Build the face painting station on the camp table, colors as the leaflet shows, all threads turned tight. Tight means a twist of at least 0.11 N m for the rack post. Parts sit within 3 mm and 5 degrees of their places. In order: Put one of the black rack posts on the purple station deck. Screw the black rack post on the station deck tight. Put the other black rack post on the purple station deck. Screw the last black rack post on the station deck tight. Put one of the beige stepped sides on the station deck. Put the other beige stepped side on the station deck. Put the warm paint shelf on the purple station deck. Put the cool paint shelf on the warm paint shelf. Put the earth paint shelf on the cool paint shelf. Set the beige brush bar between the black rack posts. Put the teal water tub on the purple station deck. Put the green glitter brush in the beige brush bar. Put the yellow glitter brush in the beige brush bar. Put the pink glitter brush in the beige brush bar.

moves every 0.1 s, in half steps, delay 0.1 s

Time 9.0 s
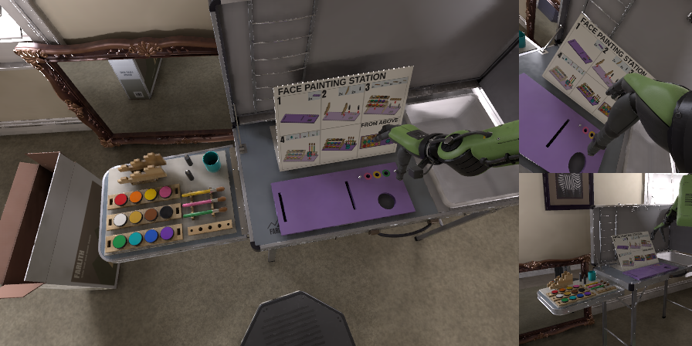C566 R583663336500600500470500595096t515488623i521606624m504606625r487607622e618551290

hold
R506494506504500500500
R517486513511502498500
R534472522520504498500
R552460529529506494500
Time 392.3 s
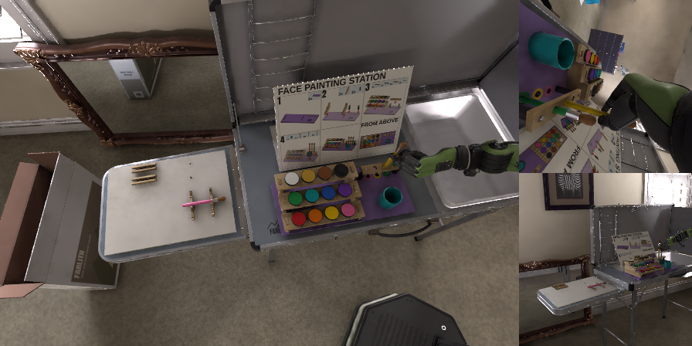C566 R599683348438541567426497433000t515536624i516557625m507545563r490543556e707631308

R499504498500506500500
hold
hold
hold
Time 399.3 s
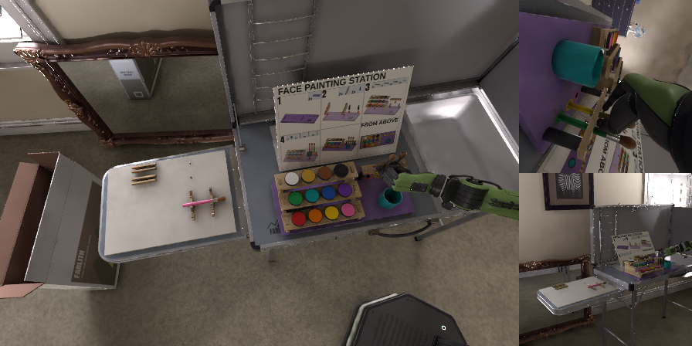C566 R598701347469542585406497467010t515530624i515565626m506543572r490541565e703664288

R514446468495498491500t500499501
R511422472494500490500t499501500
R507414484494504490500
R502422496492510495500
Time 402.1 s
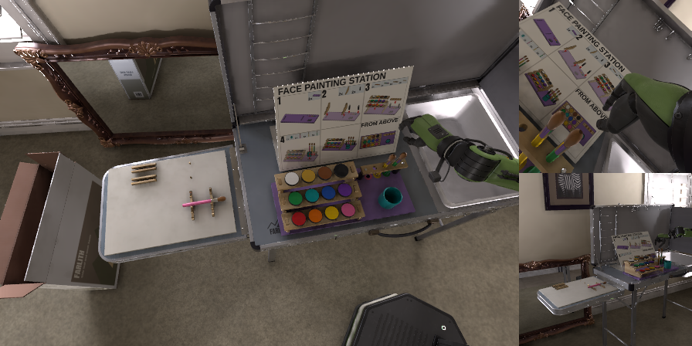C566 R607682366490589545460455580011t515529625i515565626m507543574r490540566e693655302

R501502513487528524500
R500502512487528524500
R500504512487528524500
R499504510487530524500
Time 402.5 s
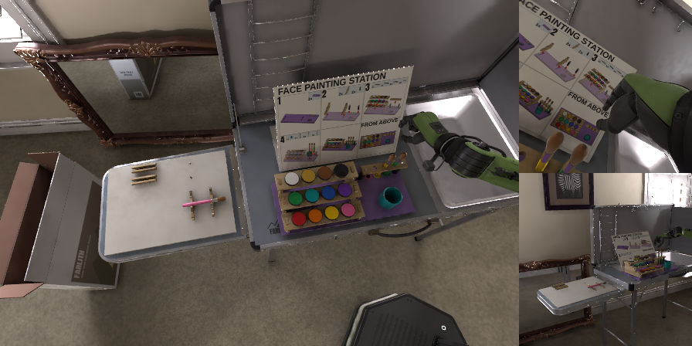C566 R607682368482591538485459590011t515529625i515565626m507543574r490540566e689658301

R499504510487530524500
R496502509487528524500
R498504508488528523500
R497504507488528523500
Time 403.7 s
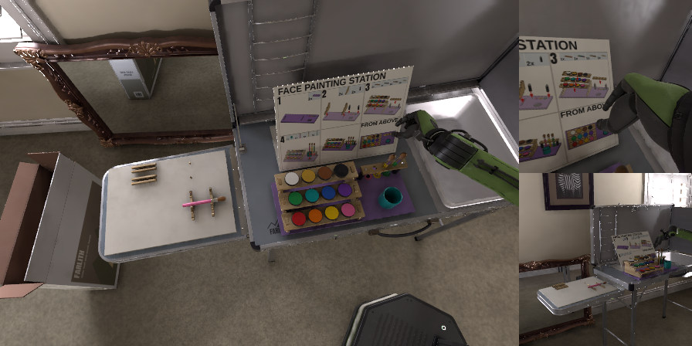C566 R604685372461586532544487589010t515529625i515565626m507543574r490540566e677663300

hold
hold
R502498499500502500500
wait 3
B502500503
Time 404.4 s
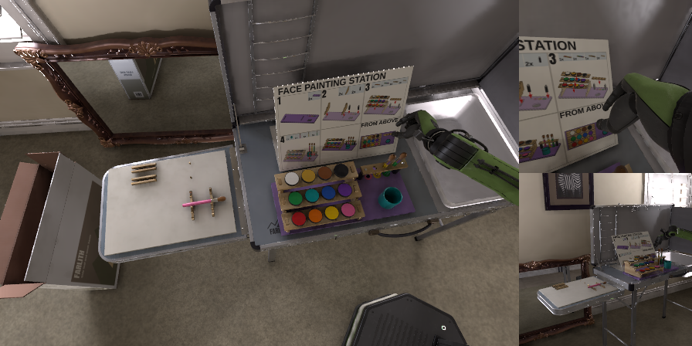C566 R605685372461586532545487588010t515529625i515565626m507543574r490540566e677663300

B508500512
B517500526
R494502501 B527501541
R491504501 B535502553
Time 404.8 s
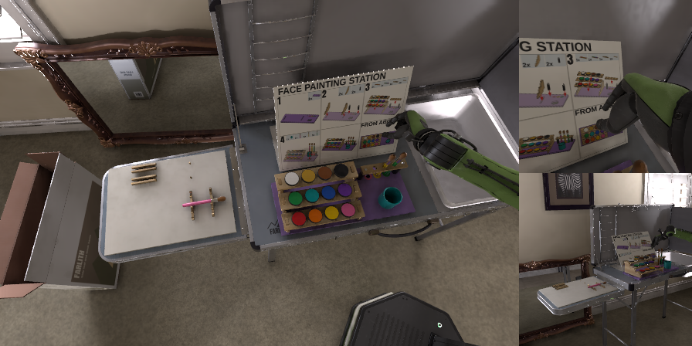C566 R593684371460586531541487590010t515529625i515565626m507543574r490540566e671663302

B542502563
R496500498 B547503570
B550504576
R496498498500498500500 B552504580
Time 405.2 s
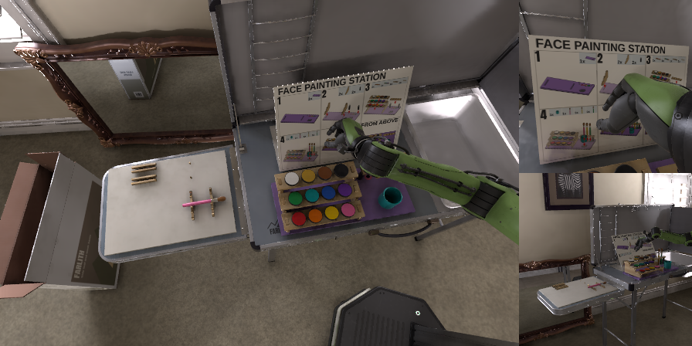C566 R544685362455586522523487596010t515529625i515565626m507543574r490540566e636663308

R496500498 B553504578
B551504575
R502498499500500500500 B548503571
B542503562
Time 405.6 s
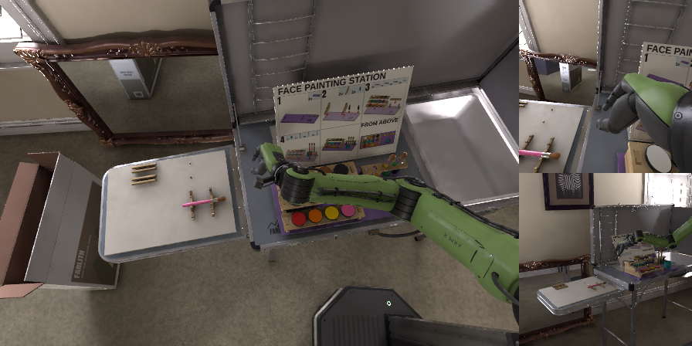C566 R488685338451586511500487599010t515529625i515565626m507543574r490540566e591663307

B535502553
R504498500 B528502542
R505498501 B519501527
B510501513
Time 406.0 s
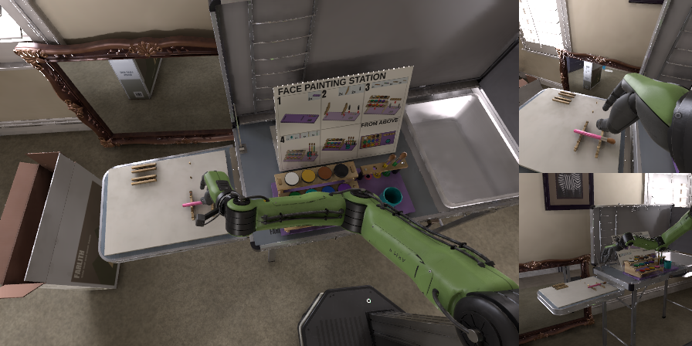C566 R456685317450587505486487598010t515529625i515565626m507543574r490540566e559663300

R507498503500502500500
hold
hold
hold
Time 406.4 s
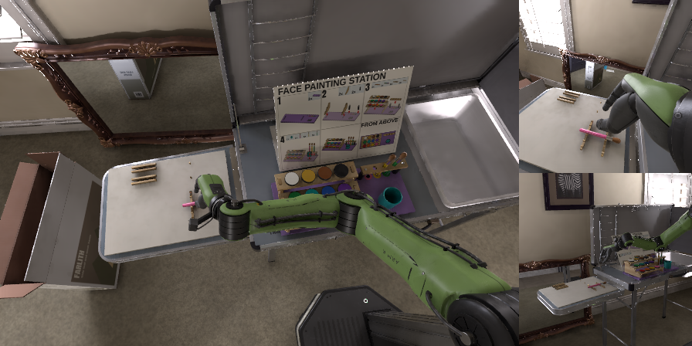C566 R455685316450587504486487598010t515529625i515565626m507543574r490540566e555663299

hold
hold
hold
R497512507499500498500t500499500i500501500 B500500500
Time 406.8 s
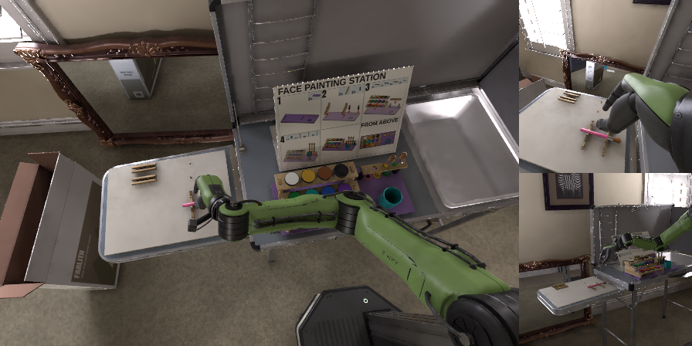C566 R454685316450587504485487598010t515529625i515565626m507543574r490540566e555663299

R492528514498500497500
R489552525497500495500i500501500
R489568532496500493500
R491580536496500493500
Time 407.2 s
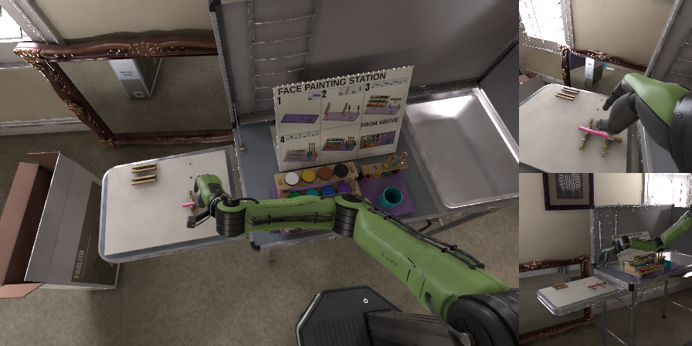C566 R453692320453588503485489598012t515528625i515566626m507543574r490540566e554664297

R494584534494500494500
R500584531494500494500
R504580526496500493500
R506564518496500493500
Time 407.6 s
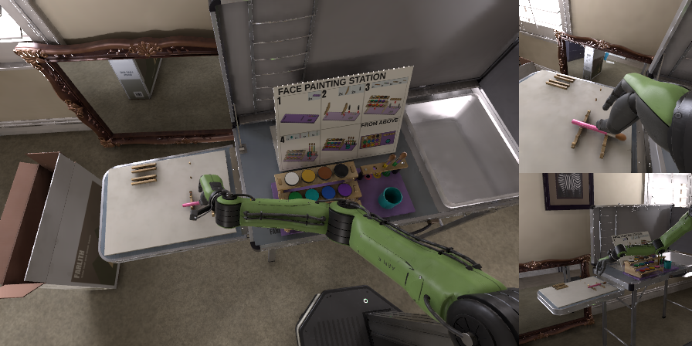C566 R452710326457590499485494599012t515528625i515566626m507543574r490540566e551666293

R506542510
R505520504499500498500
hold
R501500502
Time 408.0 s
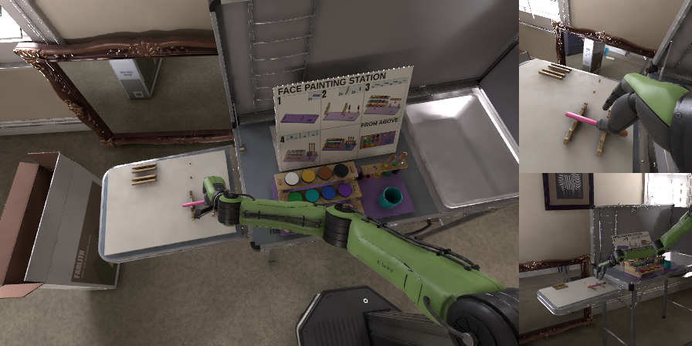C566 R453718328460591497484496599012t515528625i515566626m507543574r490540566e550667291

hold
hold
R497508499
R497520499498498501500
R497534499497498502500
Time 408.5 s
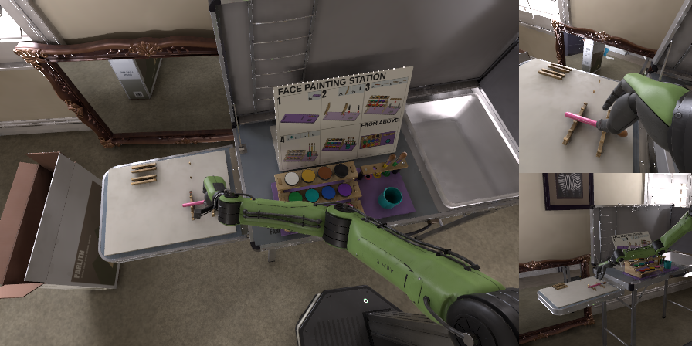C566 R453718328460591497484496599012t515528625i515566626m507543574r490540566e549667291

R497540499497496502500
R497538499496498500500
R500530500
R501518502498500501500
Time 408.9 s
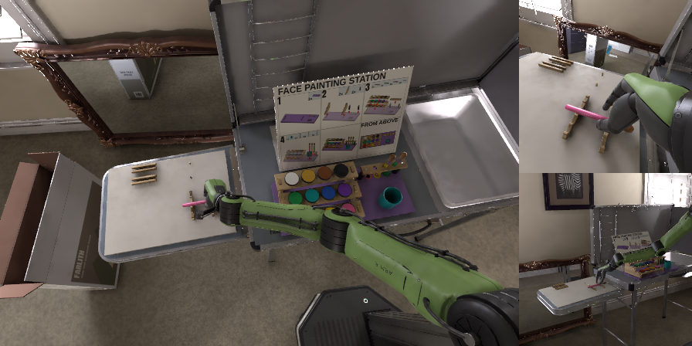C566 R452726328459591494482499598012t515528625i515566626m507543574r490540566e548668288

R503512501
hold
hold
hold
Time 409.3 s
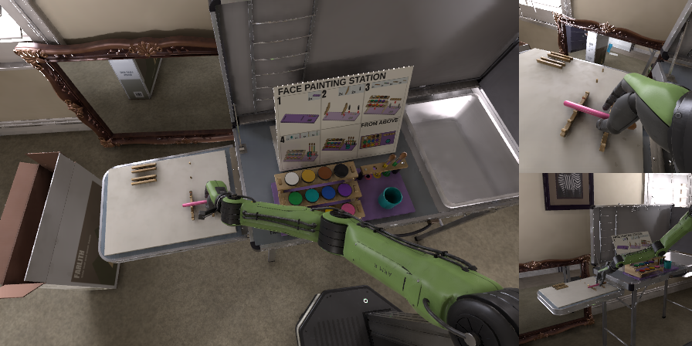C566 R452729328459591493482500598012t515528625i515566626m507543574r490540566e547668288

Rt500506500i500494500
hold
Rt500506500i501494500
Rt500506500i501493500
Rt500501500i501494500
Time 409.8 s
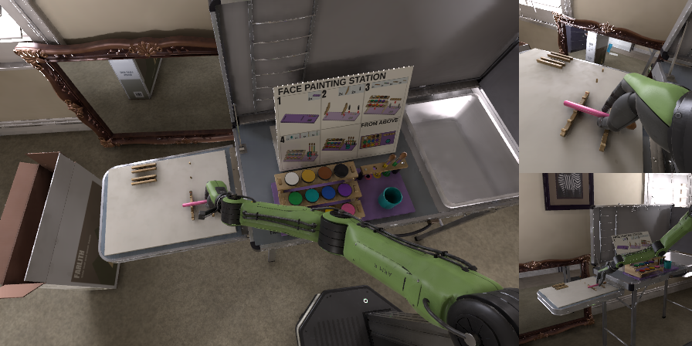C566 R452729328459591493482500598004t515533625i515560626m507543574r490540566e547669288

Ri501493499
Rt501507498i501494498
Rt501515496i501489496m500500497r500500498
Rt502521492i503484493r500500497
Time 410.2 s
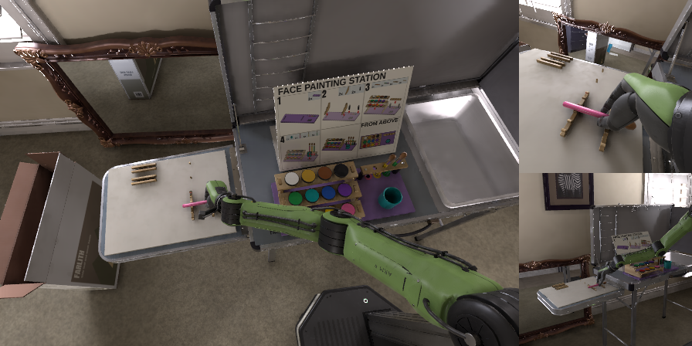C566 R452729328459591493482499598002t515533625i516556626m507543574r490540566e547668288

R499500498t502520493i503483493m500500497
R499498498m500500497r500500497
R498494501m500500497r500500497
R498488501m500500497
